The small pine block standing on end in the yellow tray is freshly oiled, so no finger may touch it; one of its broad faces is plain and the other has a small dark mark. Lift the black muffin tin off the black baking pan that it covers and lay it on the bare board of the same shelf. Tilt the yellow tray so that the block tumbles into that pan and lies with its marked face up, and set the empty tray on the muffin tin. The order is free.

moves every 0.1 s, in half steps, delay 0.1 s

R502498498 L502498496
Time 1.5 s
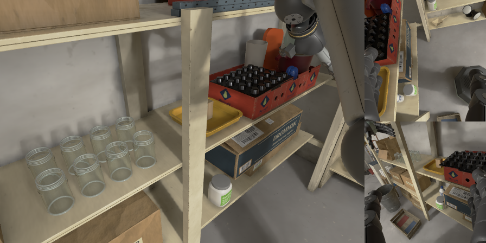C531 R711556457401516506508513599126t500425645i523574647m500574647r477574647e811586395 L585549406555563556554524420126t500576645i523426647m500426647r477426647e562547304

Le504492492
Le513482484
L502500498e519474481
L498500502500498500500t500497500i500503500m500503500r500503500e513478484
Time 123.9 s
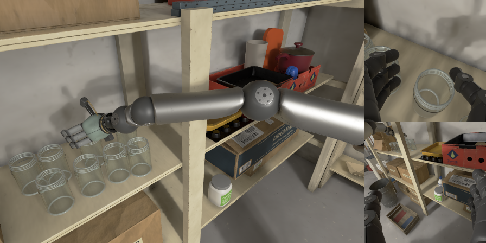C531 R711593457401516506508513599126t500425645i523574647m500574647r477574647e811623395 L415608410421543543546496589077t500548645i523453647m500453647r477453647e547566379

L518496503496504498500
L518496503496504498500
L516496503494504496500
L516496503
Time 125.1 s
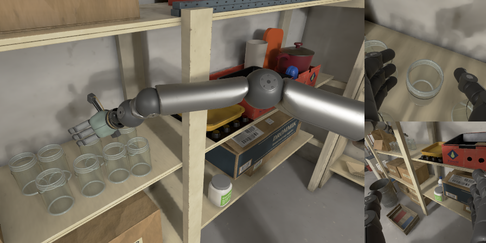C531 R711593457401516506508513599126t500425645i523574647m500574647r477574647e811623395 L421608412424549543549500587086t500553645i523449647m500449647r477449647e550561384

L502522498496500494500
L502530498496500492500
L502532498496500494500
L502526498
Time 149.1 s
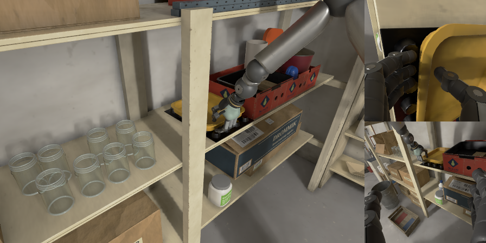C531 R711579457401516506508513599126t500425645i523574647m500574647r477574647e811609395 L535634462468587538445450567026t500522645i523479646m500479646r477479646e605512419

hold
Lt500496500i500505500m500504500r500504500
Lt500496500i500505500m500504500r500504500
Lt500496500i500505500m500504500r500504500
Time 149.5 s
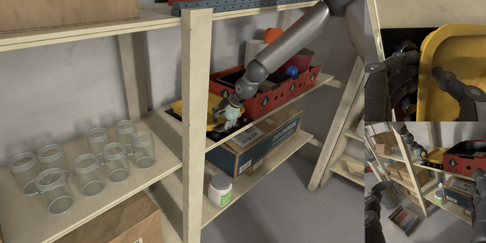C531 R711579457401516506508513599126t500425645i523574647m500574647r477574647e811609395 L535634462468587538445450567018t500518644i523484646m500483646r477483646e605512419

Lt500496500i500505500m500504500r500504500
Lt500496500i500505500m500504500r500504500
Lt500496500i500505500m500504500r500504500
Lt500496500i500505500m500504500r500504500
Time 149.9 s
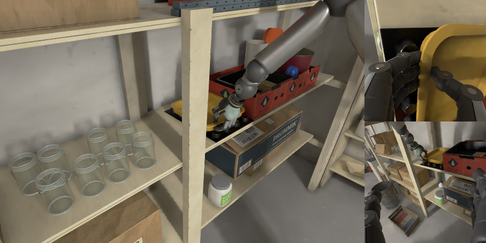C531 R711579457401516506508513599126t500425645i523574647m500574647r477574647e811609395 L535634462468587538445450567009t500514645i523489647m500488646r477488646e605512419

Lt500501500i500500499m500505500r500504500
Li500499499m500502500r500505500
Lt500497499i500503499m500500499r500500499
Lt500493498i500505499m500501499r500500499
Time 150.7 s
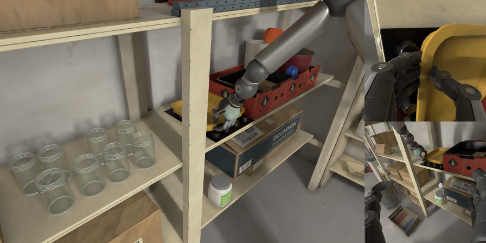C531 R711579457401516506508513599126t500425645i523574647m500574647r477574647e811609395 L535634462468587538445450567005t500512645i523491647m500490647r477490646e605512419

hold
L504498492
L508498486
L517496477e504490492
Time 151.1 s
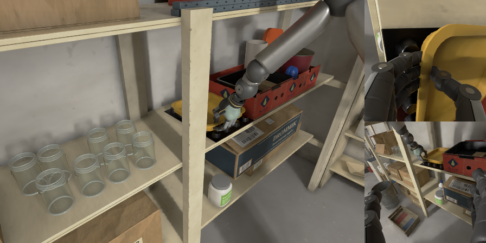C531 R711579457401516506508513599126t500425645i523574647m500574647r477574647e811609395 L536634461468587538445450567005t500512645i523491647m500490647r477491646e605512419

L523496469
L527496461
L528498457
L530498457
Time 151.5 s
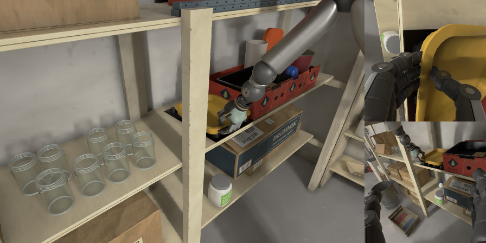C531 R711579457401516506508513599126t500425645i523574647m500574647r477574647e811609395 L541634454468587538445450567005t500512645i523491647m500490647r477490646e607509417

L529498459
L527498461
L523496465
L517496473e504490490
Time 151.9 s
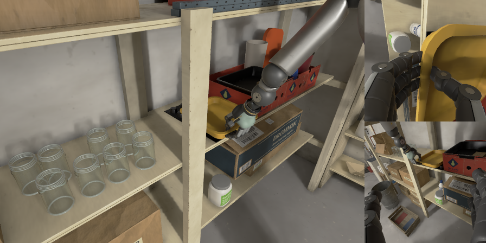C531 R711579457401516506508513599126t500425645i523574647m500574647r477574647e811609395 L547634446468587538445450567005t500512645i523491647m500490647r477490646e609506415

L511498482
hold
hold
hold
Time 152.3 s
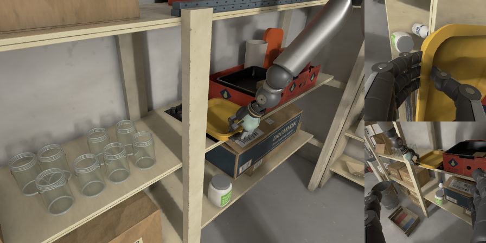C531 R711579457401516506508513599126t500425645i523574647m500574647r477574647e811609395 L549633443468587538445450567005t500512645i523491647m500490647r477490646e610505414

Lt500496498i500503498m500502499r500502499
Lt500501500i500501500m500501500r500501500
Li500499500m500499500r500499500
hold
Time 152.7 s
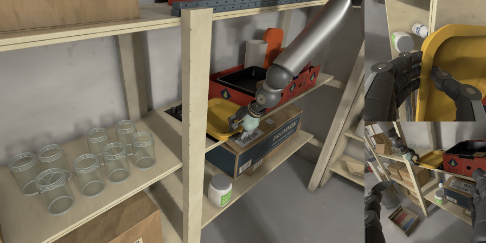C531 R711579457401516506508513599126t500425645i523574647m500574647r477574647e811609395 L549634443468587538445450567006t500514645i523491647m500490647r477490647e610505414

Lt500501500i500499500m500498500r500498500
Li500498500
Lt500505500i500494500m500495500r500495500
Lt500508500i500490500m500492500r500492500
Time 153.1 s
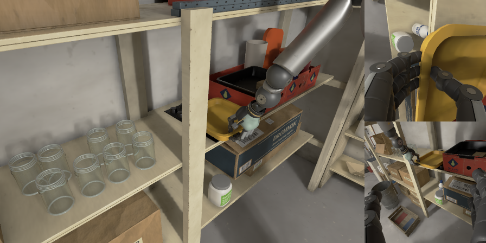C531 R711579457401516506508513599126t500425645i523574647m500574647r477574647e811609395 L549634443468587538445450567010t500515645i523489647m500488647r477488647e610505414

Lt500509500i500490500m500491500r500491500
Lt500506500
Lr500496500
hold
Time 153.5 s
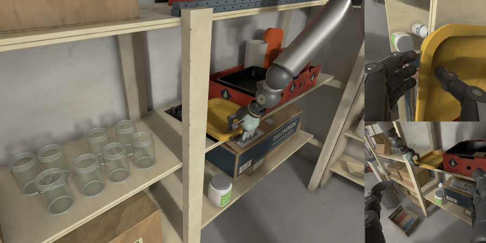C531 R711579457401516506508513599126t500425645i523574647m500574647r477574647e811609395 L549633443468587538445450567026t500523645i523479647m500479647r477479647e610505414

L500500498502500502500t500502500i500498500m500498500r500498500
L500506498506500506500t500502500m500498500r500498500
L498512500514500510500
L496518502522500515500
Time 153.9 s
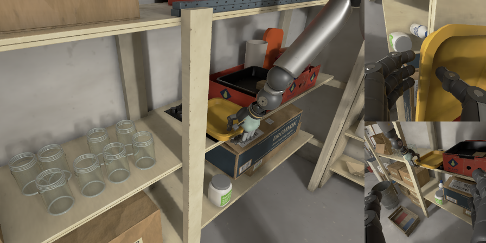C531 R711579457401516506508513599126t500425645i523574647m500574647r477574647e811609395 L549634443465584541447446566030t500525645i523477647m500477647r477477647e610505414

L496518502525500519500
L494516504525500521500
L494512506525500521500t500498500i500502500m500501500r500502500
L494510508525500521500e451544516
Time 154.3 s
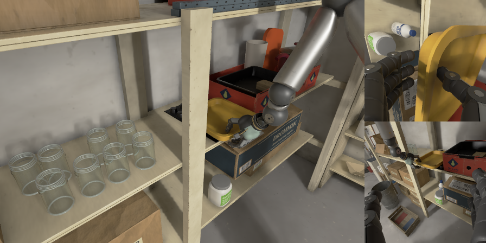C531 R711579457401516506508513599126t500425645i523574647m500574647r477574647e811609395 L547638445455570555456429555031t500525645i523476647m500477647r477476647e603512418

L492508508525500519500t500496500i500505500m500504500r500504500e447548514
L490506506525500519500t500494500i500505500m500506500r500505500e451558518
L492504506525500519500t500497499i500503499m500502499r500502499e469570531
L492502504523498519500t500489496i500506498m500506498r500506498e504588556
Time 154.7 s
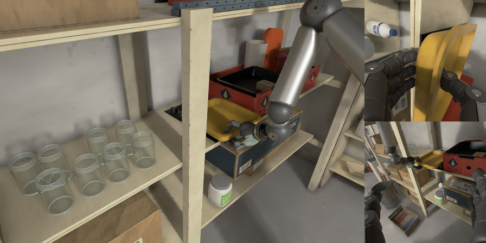C531 R711579457401516506508513599126t500425645i523574647m500574647r477574647e811609395 L546640447446552566468414540023t500521645i523481647m500481647r477481647e592522422

L494502500518498515500t500498500i500502500m500501500r500501500e536592569
L498502500512500510500t500493498i500504499m500504499r500503499
L500500500508502506500t500503502i500499501m500499501r500499501
Lt500503501m500500501
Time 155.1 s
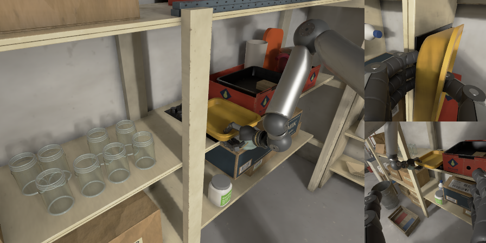C531 R711579457401516506508513599126t500425645i523574647m500574647r477574647e811609395 L544640449441539571476408530014t500515644i523485646m500484646r477484646e597540434

L502498494502500500500m500499501r500499501
Li500499500
Lt500497500i500504500m500503500r500503500
Lt500496500i500506500m500505500r500505500
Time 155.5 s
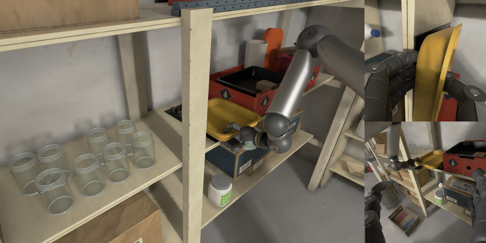C531 R711579457401516506508513599126t500425645i523574647m500574647r477574647e811609395 L544640448441537572477407529018t500518645i523484647m500483647r477483647e602544437

Lt500496500m500505500r500505500
Lt500496500i500506500m500506500r500505500
Lt500496501i500506500m500506500r500505500
Lt500496501i500506500m500506500r500505500
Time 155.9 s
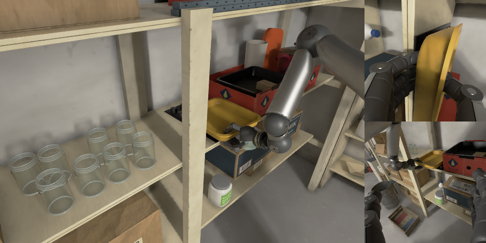C531 R711579457401516506508513599126t500425645i523574647m500574647r477574647e811609395 L545640449441537572476407529007t500514645i523490647m500489647r477488647e602544437

Lt500495500i500501499m500506499r500505500
Lt500499499m500502499r500506499
L500498496t500489495i500508497m500506497r500505497
Lt500479488i500514494m500512494r500510494
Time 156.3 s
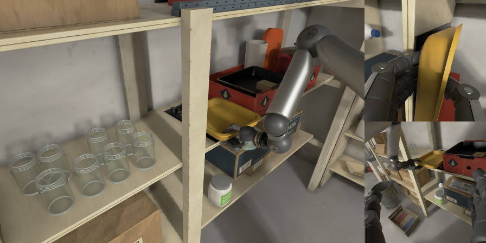C531 R711579457401516506508513599126t500425645i523574647m500574647r477574647e811609395 L544640449441537572477407529002t500512645i523492647m500492647r477492647e602544437

Lt500471482i500517492m500516492r500514492
hold
Lt500473484
Lt500474484r500514493
